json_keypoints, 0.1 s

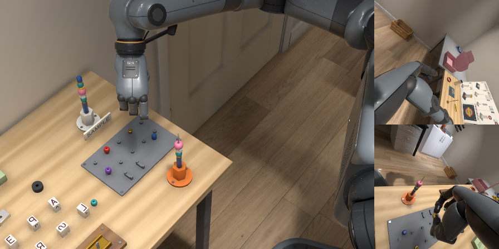R 570 -27 147, 2 -2 -100, -30 95 -3, 2, tips 17 32 107, 25 56 109, 6 45 64, -13 41 57. L 246 505 343, 95 -18 -27, -7 -92 39, 96, tips 17 13 122, 29 -106 123, 6 -107 125, -18 -107 121. Base. Camera 227 724 1099, 19 -60 -77, -95 -30 0
{"right": {"points": [567.5, -24.9, 266.5, 573.7, -37.7, 146.8, 567.1, -16.9, 146.3], "thumb": [17.2, 32.4, 107.5], "index": [24.8, 56.5, 109.1], "middle": [5.6, 45.0, 64.2], "ring": [-13.4, 41.4, 57.0]}, "left": {"points": [132.3, 526.7, 374.4, 241.9, 451.5, 365.1, 249.9, 558.1, 320.0], "thumb": [16.8, 12.6, 122.0], "index": [29.1, -106.0, 123.5], "middle": [5.6, -106.9, 124.6], "ring": [-18.0, -107.0, 121.0]}, "base": [0.0, 0.0, 0.000]}

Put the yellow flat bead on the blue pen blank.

{"right": {"points": [543.4, -13.3, 290.4, 547.5, -25.9, 170.7, 544.4, -6.2, 170.2], "thumb": [18.2, 37.4, 105.3], "index": [24.9, 52.6, 106.8], "middle": [5.6, 45.2, 64.0], "ring": [-13.4, 43.4, 56.0]}, "left": {"points": [132.1, 526.5, 374.3, 241.8, 451.3, 365.0, 249.7, 558.0, 320.0]}}
